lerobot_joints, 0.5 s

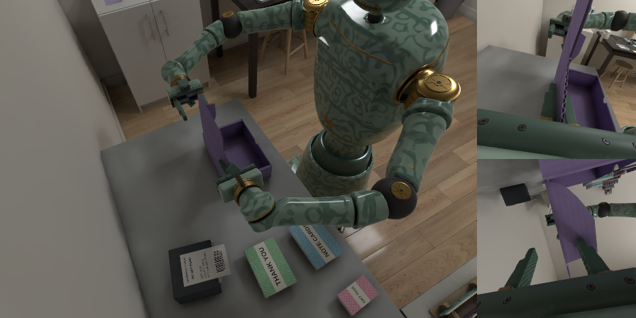R joints 89 40 -87 65 -23 74 59, 626 -114 160, 4 100 0, -100 4 -1, 64. L joints 92 36 -83 66 -47 72 -104, 628 90 142, 0 -95 -31, -100 0 -2, 3. Torso joints 239. Base. Camera 781 512 799, -24 -52 -82, -89 46 -3
{"right_j1.pos": 89.0, "right_j2.pos": 39.6, "right_j3.pos": -86.5, "right_j4.pos": 64.9, "right_j5.pos": -23.2, "right_j6.pos": 73.8, "right_j7.pos": 59.0, "right_grip.pos": 58, "left_j1.pos": 92.4, "left_j2.pos": 36.3, "left_j3.pos": -83.5, "left_j4.pos": 65.8, "left_j5.pos": -46.6, "left_j6.pos": 72.0, "left_j7.pos": -103.9, "left_grip.pos": 3, "t1.pos": 239.1, "forward.pos": 0.0, "left.pos": 0.0, "turn_left.pos": 0.0}

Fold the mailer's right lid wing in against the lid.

{"right_j1.pos": 90.4, "right_j2.pos": 33.2, "right_j3.pos": -88.7, "right_j4.pos": 63.5, "right_j5.pos": -21.1, "right_j6.pos": 71.2, "right_j7.pos": 59.4, "right_grip.pos": 25, "left_j1.pos": 92.2, "left_j2.pos": 36.7, "left_j3.pos": -83.3, "left_j4.pos": 66.9, "left_j5.pos": -46.3, "left_j6.pos": 70.0, "left_j7.pos": -102.6, "left_grip.pos": 0, "t1.pos": 239.4, "forward.pos": 0.1, "left.pos": 0.1, "turn_left.pos": 0.0}
